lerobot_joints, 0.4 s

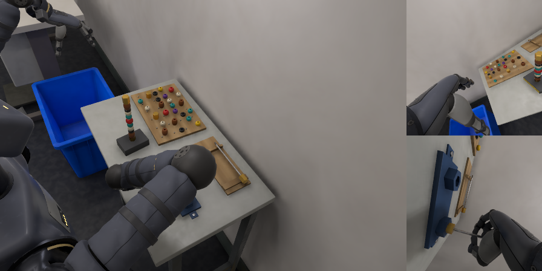R joints 105 -6 -128 117 -131 115 -98, 467 -79 93, 39 -83 -40, 92 37 11, 0, tips 18 37 105, 19 53 107, 6 45 63, -10 43 55, -22 42 51. L joints 8 83 39 108 87 -101 13, 398 488 314, 0 0 -100, -100 0 0, 96, tips 15 12 123, 21 -106 124, 4 -106 125, -13 -107 122, -28 -104 102. Torso joints 606. Base. Camera 143 -465 895, 45 50 -74, 78 -62 6
{"right_j1.pos": 105.2, "right_j2.pos": -5.8, "right_j3.pos": -127.7, "right_j4.pos": 116.6, "right_j5.pos": -130.7, "right_j6.pos": 115.2, "right_j7.pos": -98.1, "right_grip.pos": 0, "right_thumb_x.pos": 17.7, "right_thumb_y.pos": 37.0, "right_thumb_z.pos": 105.3, "right_index_x.pos": 19.4, "right_index_y.pos": 53.1, "right_index_z.pos": 107.4, "right_middle_x.pos": 6.5, "right_middle_y.pos": 44.6, "right_middle_z.pos": 62.8, "right_ring_x.pos": -10.3, "right_ring_y.pos": 43.2, "right_ring_z.pos": 55.5, "right_little_x.pos": -21.9, "right_little_y.pos": 41.9, "right_little_z.pos": 50.5, "left_j1.pos": 8.2, "left_j2.pos": 83.0, "left_j3.pos": 38.8, "left_j4.pos": 107.6, "left_j5.pos": 87.0, "left_j6.pos": -101.2, "left_j7.pos": 13.4, "left_grip.pos": 100, "left_thumb_x.pos": 15.0, "left_thumb_y.pos": 12.0, "left_thumb_z.pos": 123.1, "left_index_x.pos": 21.1, "left_index_y.pos": -105.7, "left_index_z.pos": 124.2, "left_middle_x.pos": 4.0, "left_middle_y.pos": -106.2, "left_middle_z.pos": 125.3, "left_ring_x.pos": -12.6, "left_ring_y.pos": -106.9, "left_ring_z.pos": 121.5, "left_little_x.pos": -28.2, "left_little_y.pos": -104.4, "left_little_z.pos": 102.2, "t1.pos": 606.1, "forward.pos": 0.0, "left.pos": 0.0, "turn_left.pos": 0.0}

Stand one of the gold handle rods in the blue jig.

{"right_j1.pos": 104.5, "right_j2.pos": -6.2, "right_j3.pos": -128.4, "right_j4.pos": 115.9, "right_j5.pos": -131.1, "right_j6.pos": 115.0, "right_j7.pos": -97.6, "right_grip.pos": 0, "right_thumb_x.pos": 18.1, "right_thumb_y.pos": 42.1, "right_thumb_z.pos": 103.0, "right_index_x.pos": 19.9, "right_index_y.pos": 48.8, "right_index_z.pos": 104.8, "right_middle_x.pos": 6.5, "right_middle_y.pos": 44.6, "right_middle_z.pos": 62.7, "right_ring_x.pos": -10.5, "right_ring_y.pos": 43.5, "right_ring_z.pos": 55.3, "right_little_x.pos": -21.3, "right_little_y.pos": 41.4, "right_little_z.pos": 51.3, "left_j1.pos": 8.2, "left_j2.pos": 83.0, "left_j3.pos": 38.8, "left_j4.pos": 107.6, "left_j5.pos": 87.0, "left_j6.pos": -101.2, "left_j7.pos": 13.4, "left_grip.pos": 100, "left_thumb_x.pos": 15.0, "left_thumb_y.pos": 12.0, "left_thumb_z.pos": 123.1, "left_index_x.pos": 21.1, "left_index_y.pos": -105.6, "left_index_z.pos": 124.2, "left_middle_x.pos": 4.0, "left_middle_y.pos": -106.2, "left_middle_z.pos": 125.3, "left_ring_x.pos": -12.6, "left_ring_y.pos": -106.9, "left_ring_z.pos": 121.5, "left_little_x.pos": -28.2, "left_little_y.pos": -104.4, "left_little_z.pos": 102.2, "t1.pos": 606.1, "forward.pos": 0.0, "left.pos": 0.0, "turn_left.pos": 0.0}
